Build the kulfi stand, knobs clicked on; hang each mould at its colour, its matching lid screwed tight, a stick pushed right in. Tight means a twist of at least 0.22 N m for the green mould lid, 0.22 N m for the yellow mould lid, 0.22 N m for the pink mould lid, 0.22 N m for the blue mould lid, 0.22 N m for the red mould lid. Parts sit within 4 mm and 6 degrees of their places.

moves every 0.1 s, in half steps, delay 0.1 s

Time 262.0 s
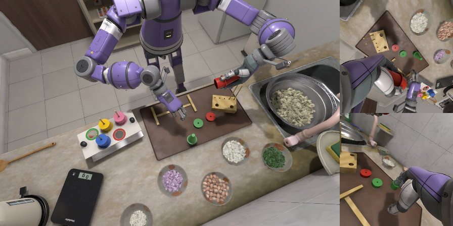C564 R509686343516598492567483427063t515508624i524586625m507586625r490540566e411652378 L551639355405519475484402487033t514478624i523430625m506429625r490457556e607636431

R604532511501474510500 L517414556538472531500
R607534511502472513500 L515422550533476526500
R604532511504472514500 L511436541526480519500
R598530510505474512500 L506452529518486513500
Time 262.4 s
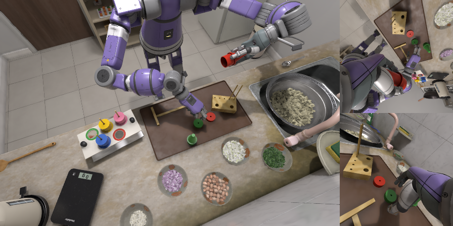C564 R532693345509600496581490442063t515508624i524586625m507586625r490540566e433657371 L555621366409506458511408462033t514478624i523430625m506429625r490457556e612632439

R578526508503478511500 L504472516511492509500
R557518505502484508500 L502486508
R535510504501490503500e539490497 L501496503502498501500
R516504500500496500500
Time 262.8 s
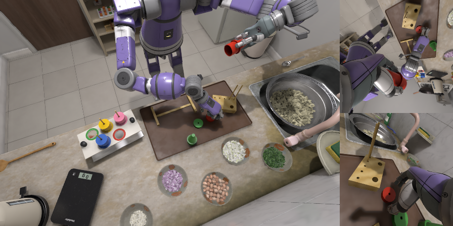C564 R549699347500600500590500457063t515508624i524586625m507586625r490540566e453656368 L556614370412504452521413454033t514478624i523430625m506429625r490457556e613630442

R503502499500498500500 L498500499
hold
hold
R500506500
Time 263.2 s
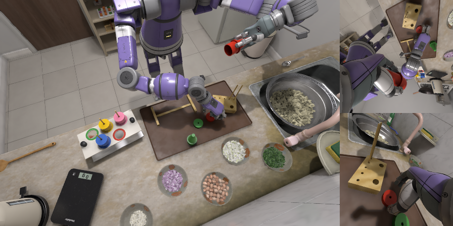C564 R551700347500600500591500459063t515508624i524586625m507586625r490540566e455655368 L556614370413505452521414454033t514478624i523430625m506429625r490457556e613629442

R500514500
R500524500
R498530499t500503500i500497500m500497500
R500534500t500506500i500494500m500495500
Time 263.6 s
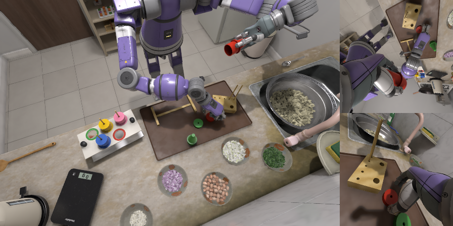C564 R551702347500600500591500459063t515508624i524586625m507586625r490540566e455656369 L556614370413505452521414454033t514478624i523430625m506429625r490457556e613629442

R500532500
R500520500t500505500i500495500m500495500
Rt500504500i500495500m500495500
Rt500504500i500495500m500495500
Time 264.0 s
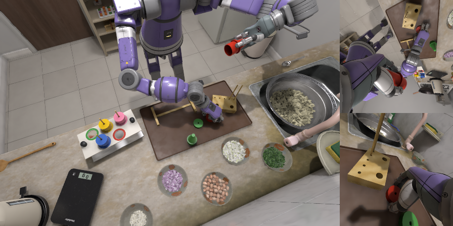C564 R551709347500600500591500459052t515513624i524580625m507581625r490540566e455659370 L556614370413505452521414454033t514478624i523430625m506429625r490457556e613629442

Rt500504500i500495500m500495500
Rt500499500i500501500m500495500
Rt500501500i500499500m499500500
Rt501513498i499494499m499496499r500500499
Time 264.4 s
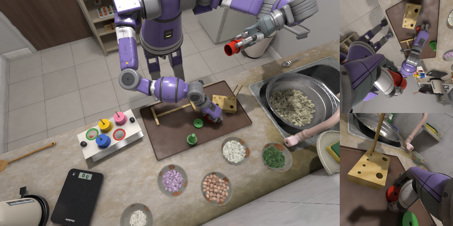C564 R551709347500600500591500459047t515514624i524577625m507575625r490540566e455659370 L556614370413505452521414454033t514478624i523430625m506429625r490457556e613629442

Rt502526495i499488498m499491497r500500497
Rt503532492i498484497m500486496 Lt504471491
Rr500500497
Rt502531491i498482496m500484495r500500497
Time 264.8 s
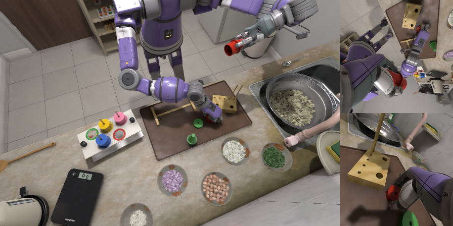C564 R551709347500600500591500459042t515518624i524576625m506575625r490540563e455659370 L556614370413505452521414454033t515478624i523430625m506429625r490457556e613629442

hold
Rr500500497
R500494500 L498500499503500502500
R500484500r500501497 L497500498507500504500
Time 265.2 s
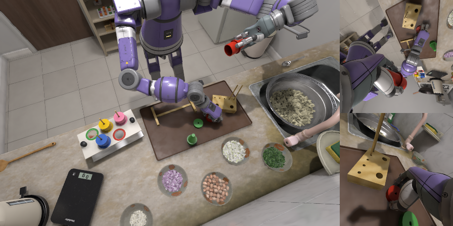C564 R551708347500600500591500459042t515518624i524575625m506575625r490540560e455659370 L556614370413505452521414454033t515478624i523430625m506429625r490457556e613629442

R497466498504502498500 L493500496514500508500
R492450498507504495500 L490500494521500512500
R483434497516510488500r500501499 L486500492526502515500
R475420495524516482500 L485502489529500517500
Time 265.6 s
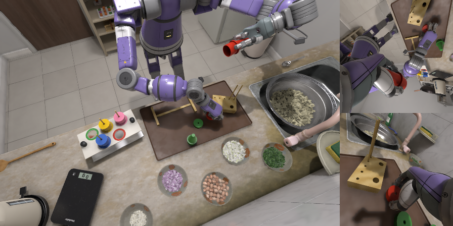C564 R550700347503600504590499457042t515518624i524575625m506575625r490541557e454657369 L555614369412504452527422444033t515478624i523430625m506429625r490457556e612630440

R463410492534520473500 L484500488531500518500
R454408492540524466500r500501499e428490500 L483500490529500517500
R449408492544526463500 L482500492529500517500t502471491
R447406492545528461500 L484502491531500518500
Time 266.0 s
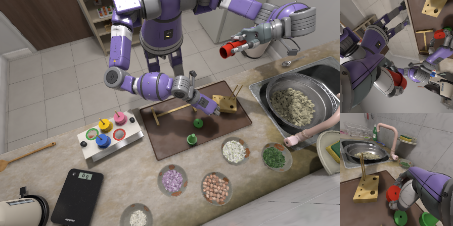C564 R543680346527593526581493442042t515518624i524575625m506575625r490542556e442654368 L551614367412504453535440428033t515478624i523430625m506429625r490457556e610631435

R448406493544526463500 L484500491531500518500
R450410494541522464500 L484500491531500518500
R450406494542522462500 L484500491530500520500
R449408496540520463500 L484502491530500520500
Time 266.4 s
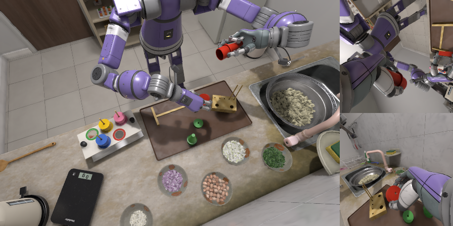C564 R533659346557569545566494425042t515518624i524575625m506575625r490543556e427654372 L548614365411503454542465416033t515478624i523430625m506429625r490457556e607633431

R451410497537518464500 L484502491531500518500
R451410497536516465500e451492521 L484500491531500518500
R454410496536514465500 L484500491531500518500
R455410497533512466500 L483502490531500518500
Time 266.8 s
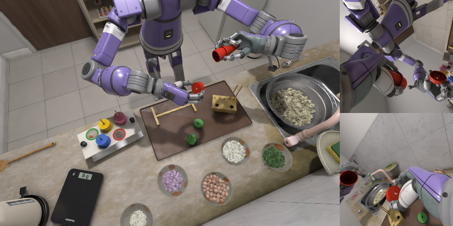C564 R523638345578537551555500416042t515518624i524575625m506575625r490543556e415654377 L544614363411501455545491411033t515478624i523430625m506429625r490457556e605636429

R459416499531508470500 L484502491529500517500
R465422501528506472500 L484500491529500517500
R479438504522504478500 L484502491531500518500
R492458507513502485500 L484500491530500520500
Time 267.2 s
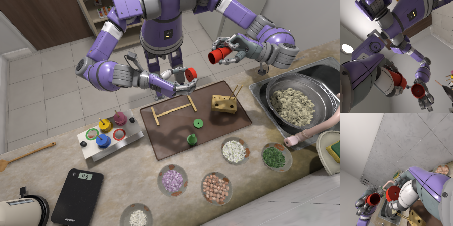C564 R515619345586508550550507413042t515518624i524575625m506575625r490543556e409653380 L541614361411500455545517412033t515478624i523430625m506429625r490457556e603640427

R500476507508502491500 L484502491530500520500
R506490506 L484500491531500518500
L484500491531500518500
L484500491531500518500t501471491
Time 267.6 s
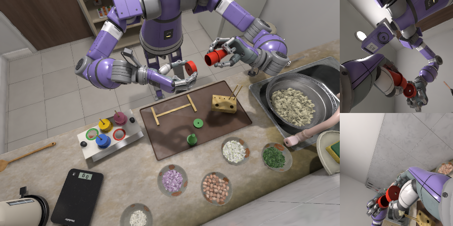C564 R515614347587500549549509413042t515518624i524575625m506575625r490543556e408652380 L537614359411499455540544420033t515478624i523430625m506429625r490457556e602644427

L484502491531500518500
L483500493529500517500
L483502493526500515500
L488500493523498513500
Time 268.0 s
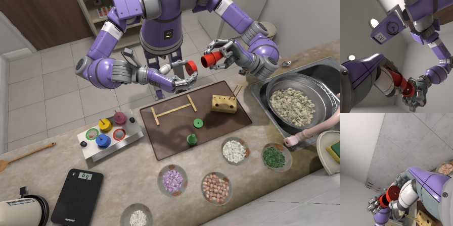C564 R515614347587500549549509413042t515518624i524575625m506575625r490543556e408652380 L534614358411498455533565432033t514478624i523430625m506429625r490457556e601649428

L491502495517498510500
L497500498509500505500
hold
L498500499501500503500
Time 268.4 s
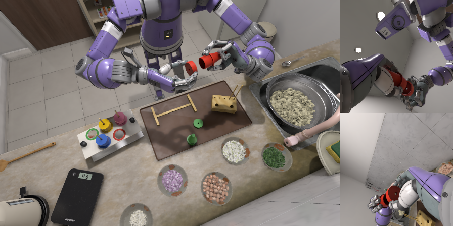C564 R515614347587500549549509413042t515518624i524575625m506575625r490543556e408652380 L532614357411497454529574439033t514478624i523430625m506429625r490457556e600651429

hold
L500500500500500500500
R502500501
R509500508 L502500501
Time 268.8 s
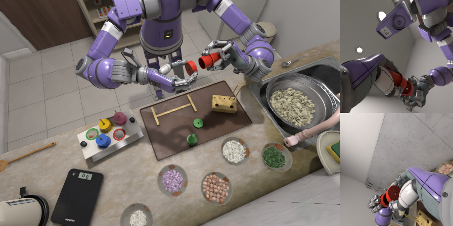C564 R515614347587500549549509413042t515518624i524575625m506575625r490543556e408652380 L532614357411497454529574440033t514478624i523430625m506429625r490457556e600652429

R518500513499500502500 L501500503499498502500
R525500517
R529500517
R528500516
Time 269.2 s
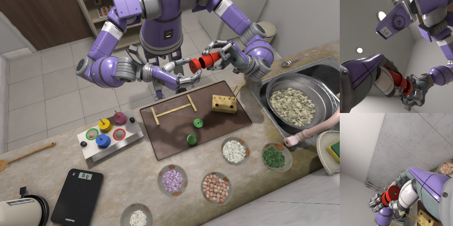C564 R519614349587501549549509413042t515518624i524575625m506575625r490543556e409652379 L532614357412496453529574440033t514478624i523430625m506429625r490457556e600652429

R521500512
R514500508
R510500506 L500500500497500498500
R505500503507500504500 L500500500486500492500
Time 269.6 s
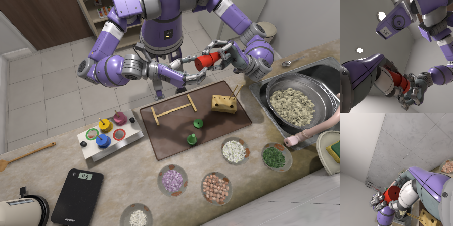C564 R523614352587501549549509413042t514518624i524575625m506575625r490543556e412652378 L532614357412496453529574439033t514478624i523430625m506429625r490457556e600652429

R502500501514500508500 L500500500474500485500
R500500500523500513500e495472493 L498498499457500475500
R500502500528500516500 L499498497444500468500t503471491
R500500500529500517500 L501498498439500465500
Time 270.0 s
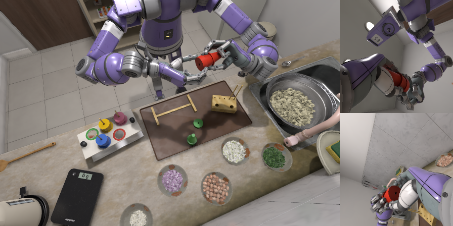C564 R524614352587501549548523415042t514518624i524575625m506575625r490543556e412649376 L532614357411496454538552424033t514478624i523430625m506429625r490457556e599649426

R502502501530500520500 L501500498436500463500
R502500501530500520500 L500498500439500462500
R500498500531500518500 L500498500439500462500
R500500500531500518500 L500498500438500464500
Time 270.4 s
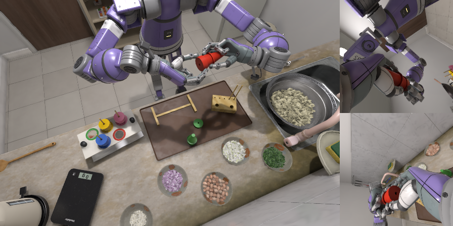C564 R524614352587501550543548424042t514518624i524575625m506575625r490543556e413643374 L532614357411499455545500411033t515478624i523430625m506429625r490457556e599640422

R500500500530500520500 L500498500439500465500
R502498501530500520500 L500498500439500462500
R502500501531500518500 L500498500440500463500
R502500501531500518500 L500498500438500464500e517470514
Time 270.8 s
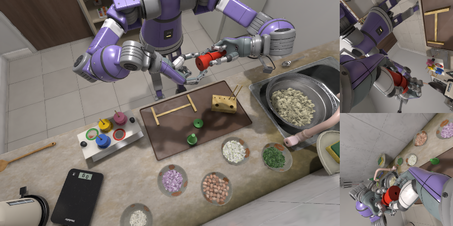C564 R524614352587501550535570437042t514518624i524575625m506575625r490543556e416638371 L532614357411502455538449423033t515478624i523430625m506429625r490457556e600633421

R502500501531500518500 L500498500438500464500
R502500501531500518500 L500498500438500464500
R500500500530500520500 L500498500438500464500
R500500500530500520500 L500498500439498465500
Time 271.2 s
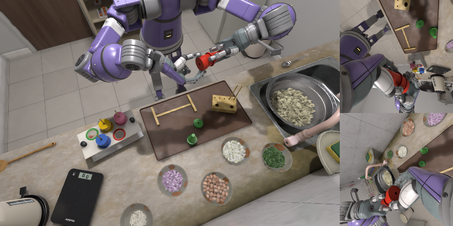C564 R524614352587501550525586456042t513518624i524575625m506575625r490543556e420634368 L532614357412504453519412456033t515478624i523430625m506429625r490457556e604628425

R502500501531500518500i497482496m501484495 L500498500438498464500
R502500501531500518500 L500498500439500462500
R502500501531500518500 L499500502440500463500
R501498498531500518500 L499500502439500465500
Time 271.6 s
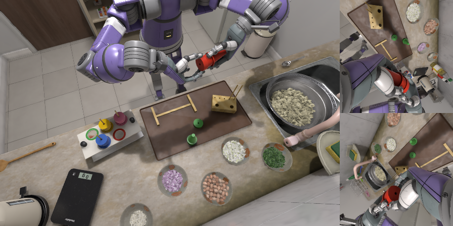C564 R524614352586501550512597478042t513518624i524575625m507575625r490543556e424631366 L532614356413506451493400501033t515478624i523430625m506429625r490457556e607626430

R503500499529500517500t505531492m499485496 L500500500438500464500
R502500501529500517500 L500500500438500464500
R500500500529500517500t504522496i498488498m499490498 L499502502441500466500
R502500501524500514500t501508499i499496499m500497499 L500502500451500472500
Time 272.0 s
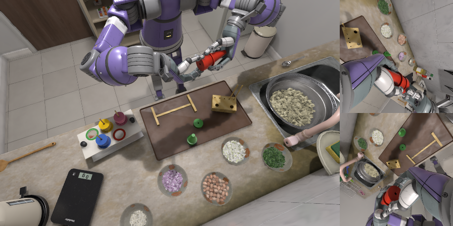C564 R524614352586501550499600501042t513517624i524575625m507575625r490543556e429628364 L532614357414505448468417545033t515478624i523430625m506429625r490457556e611628436

R501498498517500510500t499500500i500501500m501500500 L500500500464500479500
R498498499510500506500t499499500i500501500m501501500 L500500500483500490500e504502509
R497500498502500501500t500499500i500501500m500501500 L500500500497498498500
R497500498491500495500t501498500i500502500m500502500 L500500500516498509500
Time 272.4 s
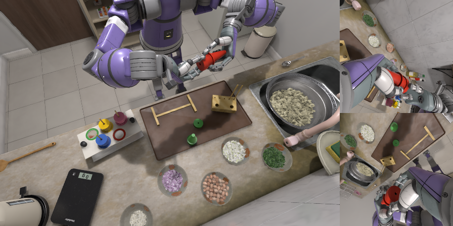C564 R524614352586501551492599512047t512515624i524577625m508577625r490543556e433626363 L532613357415505447458433562033t515478624i523430625m506429625r490457556e612630440

R498500499484500491500t501494500i500505500m500505500r500499502e481500505 L500500500533500519500
R500500500474500485500t501493500i500508500m499508500r500499505 L501500498552500530500
R500502500465500480500t502495500i500506500m499506500r500499505 L501502498568500539500
R500502500465500477500i500502500m499502500r500499506 L500500500573500542500
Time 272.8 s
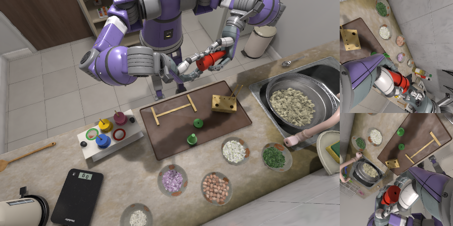C564 R524614352586501551501600497059t513510624i524584625m507584625r490542559e429627364 L532614357415505448471412539033t515478624i523430625m506429625r490457556e611628437

R500500500463500476500t501500500r500499505 L498500499576500544500
R500500500464500479500r500499504 L498500499575500543500t501472491i499516495
R500500500464502479500 L500500500574500545500
R500502500464502479500 L500500500574500545500
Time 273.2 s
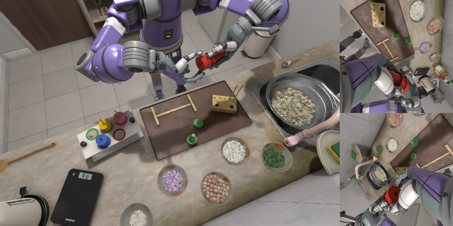C564 R524614352586501550517594469060t515509624i524584625m506584625r490540565e424631366 L532614357413506451503401483033t514478624i524431625m506429625r490457556e607626429

R500502500464500479500 L501502498573502542500
R500500500463500476500 L500502500575502543500
R501500498465500477500 L498502499573500542500
R500500500464500479500 L498500499573500542500t504471492i497514496m500515495e486520488
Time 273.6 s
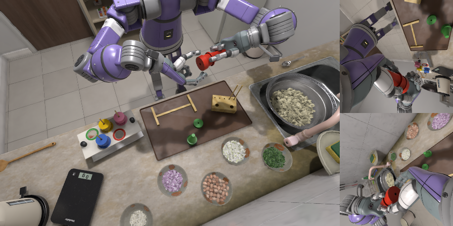C564 R524614352587500550531578445060t515509624i524584625m506584625r490540566e418636369 L532614357411504454531431435033t513478624i525431625m506429625r490457556e602629423

R500500500464500479500 L500500500575500543500
R502500501464500479500 L499502502575500543500
R502500501465500477500t500503500i500497500m500497500 L500502500572500544500
R500500500465500477500t500505500i500495500m500495500 L500500500572500544500
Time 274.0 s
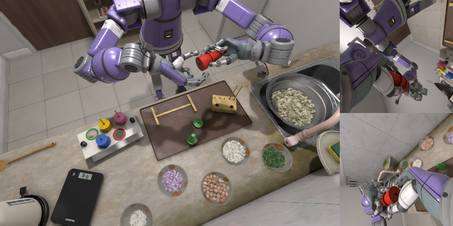C564 R524614352587501550542553426060t515509624i524584625m506584625r490540566e415641372 L532614357411501455544489411033t514478624i523431625m506429625r490457556e599635421

R500500500464500479500i500495500m500495500 L499500502573500542500
R500500500464500479500t500505500i500495500m500495500e491526516 L499500502575500543500
R500500500465500477500t500504500i500495500m500495500 L499502502572500544500
R501500498472500481500t500499500i500495500m500495500 L499502502556500535500
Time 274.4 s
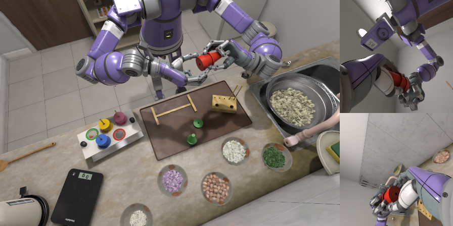C564 R524614352587500550548524416049t515514624i524578625m506578625r490540566e412647375 L532614357411497454538551423033t514478624i523431625m506429625r490457556e599645424

R500502500479500488500i500495500m500495500 L500500500540500523500t505470491
Ri500495500m500500499 L500500500523500513500
R500500500497500498500t499501500i500499500m500499500
Rt500513499i499495499m500494499r500500499
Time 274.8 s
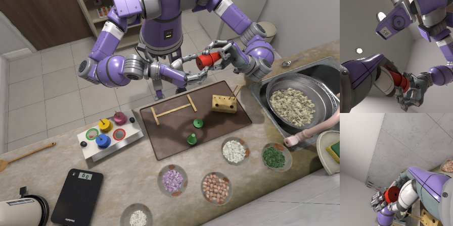C564 R524614352587500549549509413047t516512624i524573626m506575625r490540566e412652377 L532614357412496454528574439033t515478624i523431625m506429625r490457556e600651429

Rt501525496i499489498m500488497r500500497 L500500500
R502500501502500501500t503536491i498483496m499483494 L500500500498500499500t504466488i498518495m499518493
R502500501507500504500t504542486i498479494m499480492r500500497 L500500500486500492500t505461484i498520493m499521491
R501500503514500508500t504542486m499480492r500500497 L500500500472500484500t505460484i498521493
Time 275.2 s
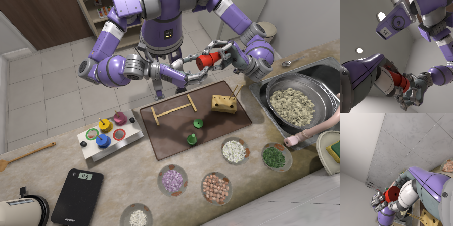C564 R525614352587500550549510414042t515516624i524572625m506573625r490540563e413652377 L532614357412496454529573438033t515478624i524431625m506429625r490457556e600652429

R502500501523500513500t505544485i497476493m500477492 L500500500457500475500
R500500500528500516500r500500497 L500500500444500468500i497521493
R500500500531500518500t505544484m500477491 L498498499438500464500
R500500500531500518500i497477493r500501497 L498500499438500464500
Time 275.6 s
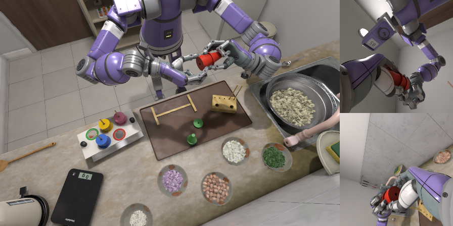C564 R525614352587500550548529417041t515516625i524572625m506573625r490540559e413648376 L532614357411497455540540418032t515477624i524431625m506429625r490457556e599646425

R502500501531500518500 L500498500439498462500
R502500501531500518500 L500498500440498463500
R502500501530500520500r500501499 L500498500438500464500
R500502500530500520500 L501498498436500463500
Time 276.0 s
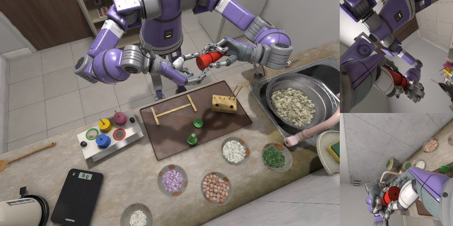C564 R525614352587500550542554427041t515516624i525572625m506573625r490541557e414643373 L532614357411500455544488411032t515477624i524431625m506430625r490457556e599638421

R500500500531502518500 L501498498439498462500e514462508
R502500501531502518500t506544484r500501499 L500498500440498463500
R502500501530500520500 L500498500438500464500
R502502501530500520500 L500500500438500464500
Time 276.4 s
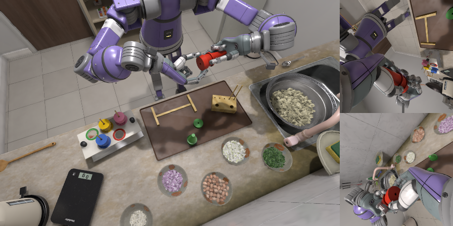C564 R525614352587500550533575442041t515516625i525572625m506573625r490543556e417638370 L532614357411503455534438429032t516477624i524431625m506430625r490457556e601630422

R500500500531500518500 L500498500438498464500
R500500500531500518500 L499498502438498464500
R502500501530500520500 L499498502440500463500
R502500501530500520500 L500498500439500462500
